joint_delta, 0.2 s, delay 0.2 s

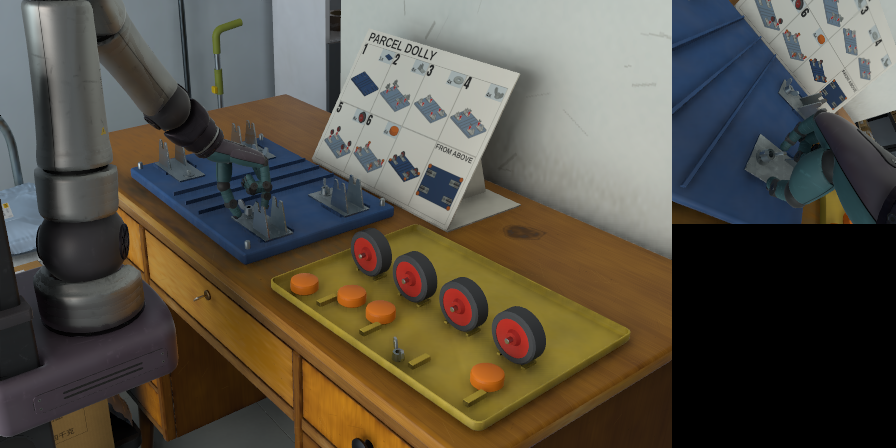R joints -54 8 -15 128 -63 37 89, 409 151 53, 5 -22 -97, 100 -6 6, 24, tips 15 20 124, 15 74 126, 6 44 74, -10 40 66, -21 39 60. Torso joints 524. Base. Camera -258 -977 661, 54 71 -44, 80 -60 0

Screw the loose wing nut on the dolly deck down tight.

R478482533504580570458501t500499500i500500500m500500500r500500500l500500500 B500500500
